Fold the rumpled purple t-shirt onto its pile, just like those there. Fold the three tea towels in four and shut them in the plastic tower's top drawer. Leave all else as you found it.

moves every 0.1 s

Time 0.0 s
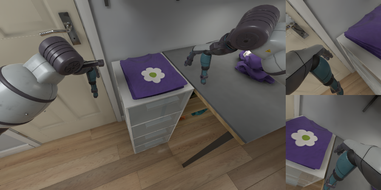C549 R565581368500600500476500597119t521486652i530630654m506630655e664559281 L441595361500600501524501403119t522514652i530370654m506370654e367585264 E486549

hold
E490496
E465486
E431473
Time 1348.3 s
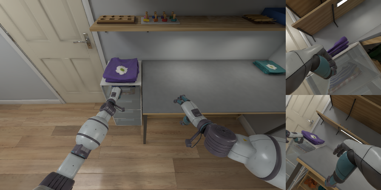C548 R554631344489585551482448583100t522498653i530618654m505618654e666582240 L452676422505573568495568427000t521451653i530436655m506439653e413647257 E500549

L500500511e502497510
L500500511e502497510
L500501508e501498508
Le500499504
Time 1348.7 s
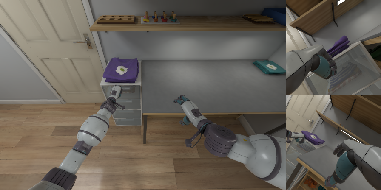C548 R554631344489585551482448583100t522498653i530618654m505618654e666582239 L452676426505573568495568427000t521451653i530436655m506439653e414646260 E500549

L500500501
hold
hold
L500501502
L500501504t500498499
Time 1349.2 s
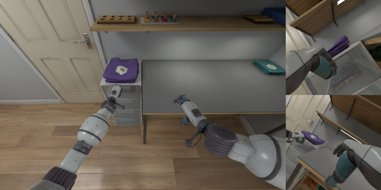C548 R554631344489585551482448583100t522498653i530618654m505618654e666582240 L452676427505573568495568427000t521451653i530436655m506438653e414646261 E500549

L500501505
L500501506
L500501507
L500502507t501497500i500502499
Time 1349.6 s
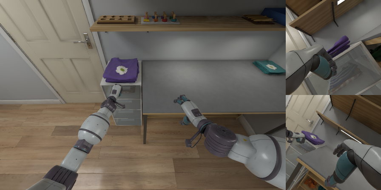C548 R554631344489585551482448583100t522498653i530618654m505618654e666582240 L452676428504573568495568427000t521452653i530436655m506442651e415645263 E500549

hold
hold
hold
L500502499
L500502493
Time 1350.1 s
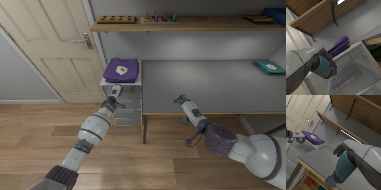C548 R554631344489585551482448583100t522498653i530618654m505618654e666582240 L452676428504573568495568427000t521451653i530436654m506441652e415646262 E500549

L500500489t500497499
L500498486
L498497484e490500487
L498496485e490500487
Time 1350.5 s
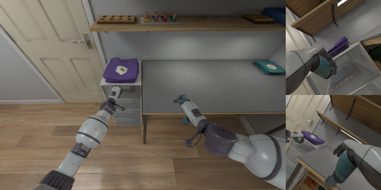C548 R554631344489585551482448583100t522498653i530618654m505618654e666582239 L451675422505573568495568427000t521451653i530436655m506437654e412646257 E500549

L499498490e493500492
Le498500497
hold
hold
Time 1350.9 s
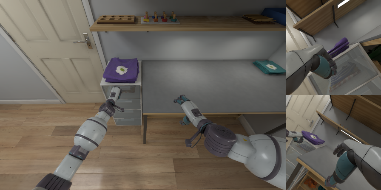C548 R554631344489585551482448583100t522498653i530618654m505618654e666582239 L451675420505573568495568427000t521451653i530436655m506437654e410646255 E500549

L496496492499500500500t501499499i500502499m500499500
L492491483498501500500t500511502i500489503m499486503
L490488478497502500500t500534503i501468504m500469504
L490488477497502500500t500548500i500455501m500450500e461485489
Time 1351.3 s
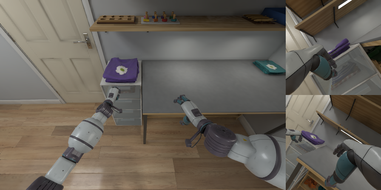C548 R554632344489585551482448583100t522498653i530618654m505618654e666582240 L449672414505575566494566425021t521463655i530423658m505422657e402644251 E500549

L490487477497502500500t500539498i499459497
L489486477497502500500i499476496
L490486477497503500500m500492499
L490487477497503500500
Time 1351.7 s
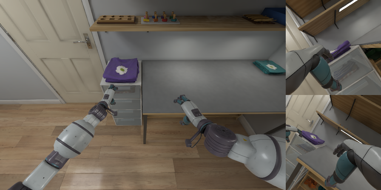C549 R554632344489585551482448583100t522498653i530618654m505618654e666582239 L444666403507577563491563423098t521502653i530383655m506383655e387637246 E500549

L489487477497502500500
L489487477497502500500
L489486476
L488485476498501500500
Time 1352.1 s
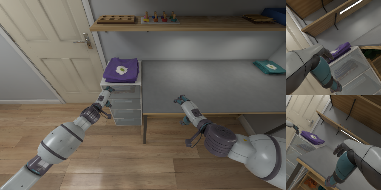C548 R554631344489585551482448583100t522498653i530618654m505618654e666582239 L440660393508579560489561421100t521502653i530382654m505382655e375630240 E500549

L487486474498501500500e472478485
L486484475498501501500e472476485
L486486475498501501500e475477484
L487485475498501500500
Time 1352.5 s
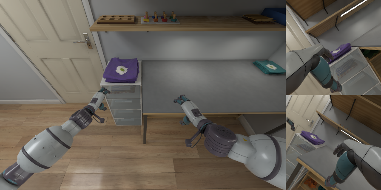C548 R554631344489585551482448583100t522498653i530618654m505618654e666582239 L434654382508581558488558420100t521502653i530382654m505382655e364621232 E500549

L487486474498501500500
L487485474498501500500
L487485474498501500500
L487485475498501500500
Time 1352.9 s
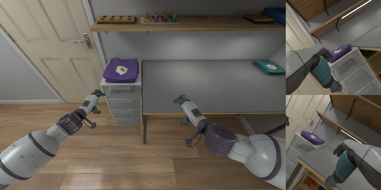C548 R554632344489585551482448583100t522498653i530618654m505618654e666582239 L429648371509583555487556418100t521502653i530382654m505382655e355610224 E500549

L487486475498501501500
L487486475
L486485474498501500500e480466483
L486485474498501500500e479462484
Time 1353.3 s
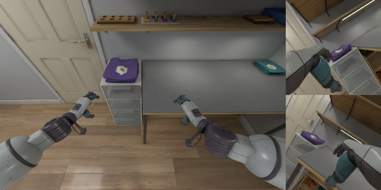C548 R554631344489585551482448583100t522498653i530618654m505618654e666582239 L424642359510584553485554417100t521502653i530382654m505382655e347597216 E500549

L486485475498501501500
L488487476
L493492485499500500500
hold
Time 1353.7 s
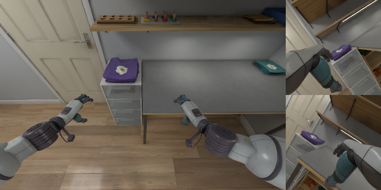C548 R554631344489585551482448583100t522498653i530618654m505618654e666582239 L419636350510585552484553416100t521502653i530382654m505382655e341584209 E500549

hold
hold
hold
hold
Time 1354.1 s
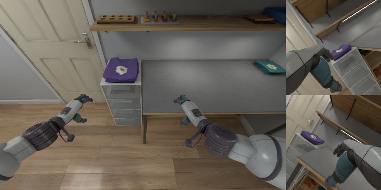C549 R554631344489585551482448583100t522498653i530618654m505618654e666582239 L419636350510585551484552416100t521502653i530382654m505382655e341584208 E500549

hold
hold
hold
hold
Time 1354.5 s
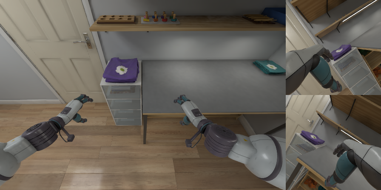C548 R554631344489585551482448583100t522498653i530618654m505618654e666582239 L419636350510585552484552416100t521502653i530382654m505382655e341584209 E500549

hold
hold
hold
hold
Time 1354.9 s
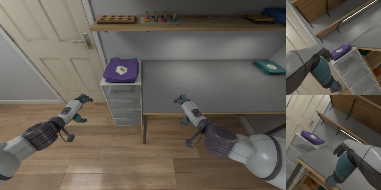C548 R554631344489585551482448583100t522498653i530618654m505618654e666582239 L419636350510585552484552416100t521502653i530382654m505382655e341584209 E500549

done
